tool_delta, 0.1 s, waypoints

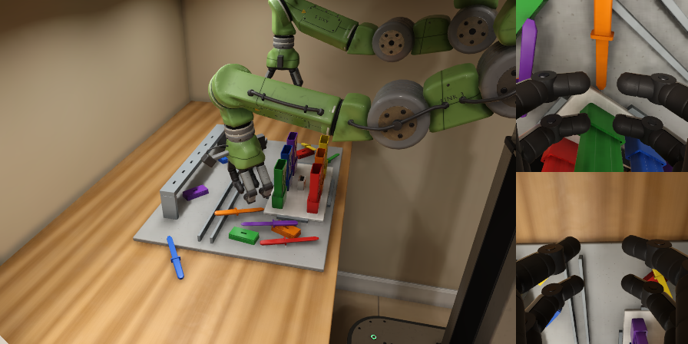R 71 410 1185, 0 100 0, 97 0 -24, 32, tips 18 -24 147, 18 24 146, -18 24 147, -18 -24 147. L -14 491 772, 15 99 6, -42 1 91, 18, tips 18 18 131, 18 -16 130, -18 -16 131, -18 17 130. Base. Camera 549, 0 49 87, 100 0 0

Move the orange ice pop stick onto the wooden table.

R500500500500500500501t500500500i500500500m500500500r500500500 L503499517500500500501t500500500i500499500m500499500r500501500 B499500500
